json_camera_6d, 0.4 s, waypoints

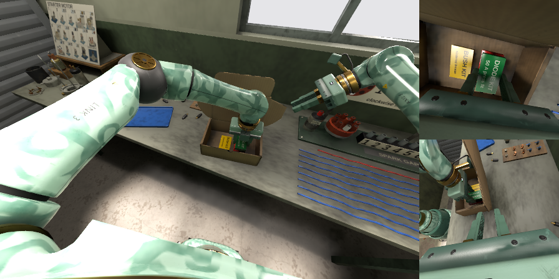R 307 -119 496, -69 33 64, 25 -72 64, 23. L 133 10 583, 3 53 85, 97 19 -16, 44. Base. Camera 510, 0 -62 -78
{"right": {"position": [0.307, -0.119, 0.496], "rotation": [-0.678, -0.604, -0.418, 0.248, -0.724, 0.644], "gripper": 0.023}, "left": {"position": [0.133, 0.010, 0.583], "rotation": [0.248, -0.824, 0.510, 0.968, 0.194, -0.157], "gripper": 0.044}, "base": [0.000, 0.000, 0.000]}

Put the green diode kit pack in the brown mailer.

{"right": {"position": [0.307, -0.119, 0.496], "rotation": [-0.679, -0.605, -0.416, 0.251, -0.723, 0.643], "gripper": 0.023}, "left": {"position": [0.132, 0.019, 0.595], "rotation": [0.239, -0.826, 0.510, 0.970, 0.183, -0.159], "gripper": 0.056}, "base": [0.000, 0.000, -0.001]}
